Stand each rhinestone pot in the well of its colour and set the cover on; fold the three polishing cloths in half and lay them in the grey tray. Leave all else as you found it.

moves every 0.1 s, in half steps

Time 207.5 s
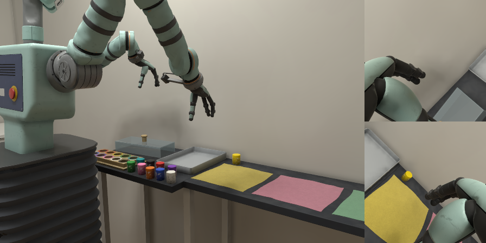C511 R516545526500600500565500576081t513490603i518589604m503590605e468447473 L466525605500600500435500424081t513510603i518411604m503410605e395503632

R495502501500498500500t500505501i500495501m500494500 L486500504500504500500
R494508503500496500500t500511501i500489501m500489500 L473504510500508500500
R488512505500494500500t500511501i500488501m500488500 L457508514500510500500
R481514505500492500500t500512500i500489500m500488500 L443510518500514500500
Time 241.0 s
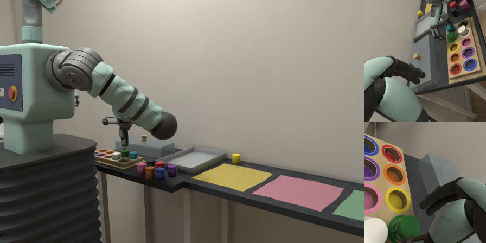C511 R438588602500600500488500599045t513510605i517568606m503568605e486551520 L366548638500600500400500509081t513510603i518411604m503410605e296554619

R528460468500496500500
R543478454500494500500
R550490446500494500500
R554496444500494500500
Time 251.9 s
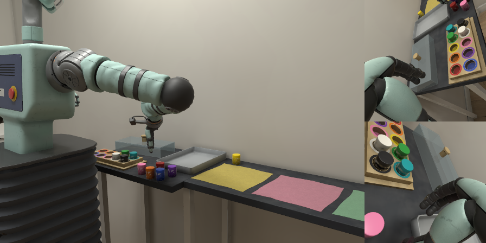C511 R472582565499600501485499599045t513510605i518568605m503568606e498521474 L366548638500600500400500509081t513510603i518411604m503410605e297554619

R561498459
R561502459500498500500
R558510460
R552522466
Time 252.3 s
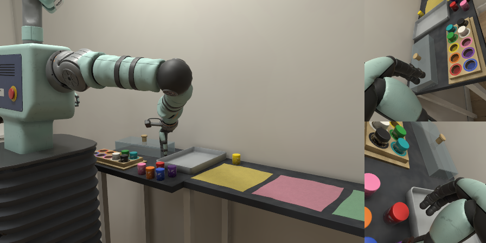C511 R484583557499600500484500599045t513510605i518568605m503568606e497510467 L366548638500600500400500509081t513510603i518411604m503410605e297554619

R534538478
R513548489
R502546497
R499538497
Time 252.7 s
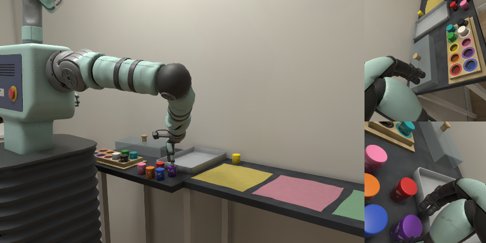C511 R490593553499600500484500599045t513510605i518568605m503568606e496514467 L366548638500600500400500509081t513510603i518411604m503410605e297554619

R499528497
R498518499
R498508499
hold
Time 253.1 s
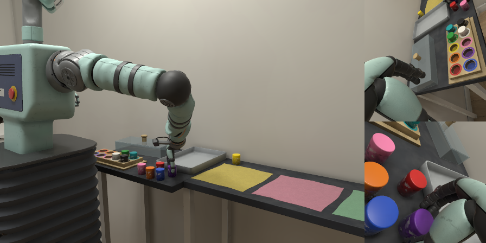C511 R490598553499600500484500599045t513510605i518568605m503568606e496518467 L366548638500600500400500509081t513510603i518411604m503410605e297554619

hold
hold
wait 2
R497498501
hold
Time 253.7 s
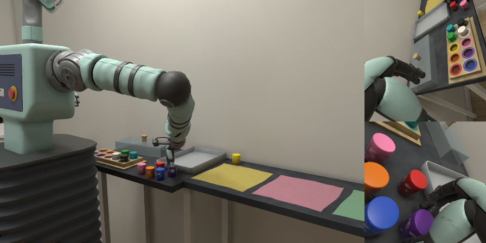C511 R490599553499600500484500599045t513510605i518568605m503568606e496518467 L366548638500600500400500509081t513510603i518411604m503410605e297554619

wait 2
Rt500507500i500495500m500494500
hold
Ri500495500m500494500
Rt500505500i500495500m500494500
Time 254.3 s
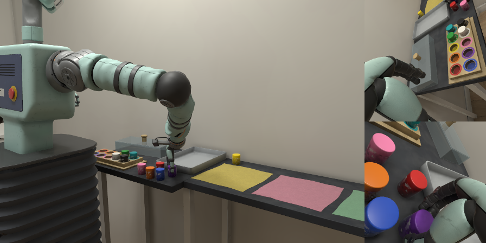C511 R490599553499600500484500599034t513516605i518563605m503562606e496518467 L366548638500600500400500509081t513510603i518411604m503410605e297554619

Rt500505500i500495500m500494500
Rt500505500i500495500m500494500
Rt500500499i500495500m500499499
Rt500502499i500499500m500498499
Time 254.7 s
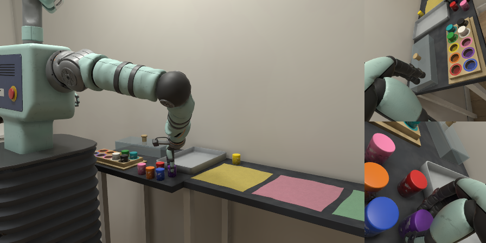C511 R490599553499600500484500599028t513518605i518559605m503559606e496518467 L366548638500600500400500509081t513510603i518411604m503410605e297554619

Rt500508498i500497499m500496498
Rt501514498i500495499m500495499
hold
Ri500495499
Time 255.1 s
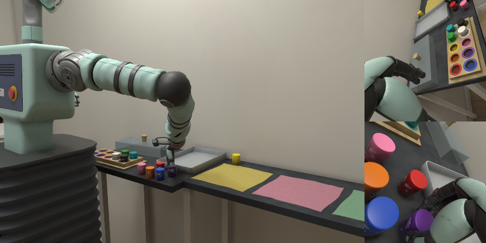C511 R490599553499600500484500599026t513519605i518558606m503558606e496518467 L366548638500600500400500509081t513510603i518411604m503410605e297554619

Ri500494498
Rt500511497m501494498
hold
hold
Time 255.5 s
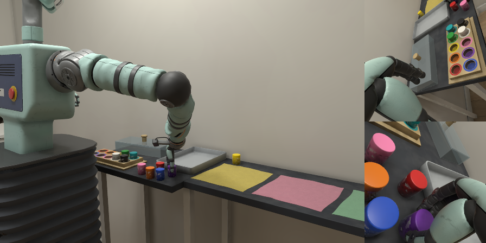C511 R490599553499600500484500599026t513519605i518558605m503558606e496518467 L366548638500600500400500509081t513510603i518411604m503410605e297554619

R498496499
R498490499
R498482499
R498472499
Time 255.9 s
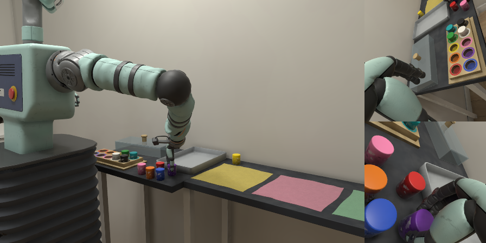C511 R490597553500600500484500599026t513519604i518558605m503558606e496517467 L366548638500600500400500509081t513510603i518411604m503410605e297554619

R498462499
R498450499
R498440499
R491436504501498498500
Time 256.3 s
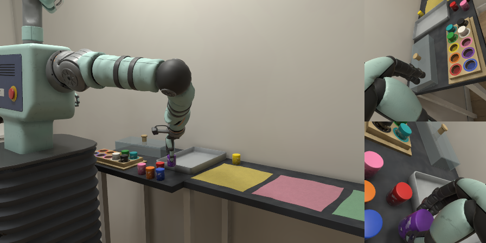C511 R490588553500600500484500599026t513519604i518558605m503558606e496509466 L366548638500600500400500509081t513510603i518411604m503410605e297554619

R476436514
R460450525500500500500
R444476537t501513497i499493498
R435492543499502502500t501514497m500493498
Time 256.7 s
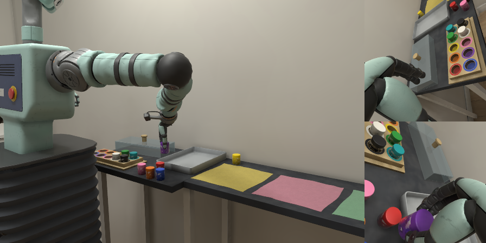C511 R484577557501600500483500599026t513519604i518558605m503558606e498508468 L366548638500600500400500509081t513510603i518411604m503410605e297554619

R435496543500502500500t501513497m500494498
R434496542t501514497
R433496544t501515497i500492499m500494498
R433498544t500513497i500494499
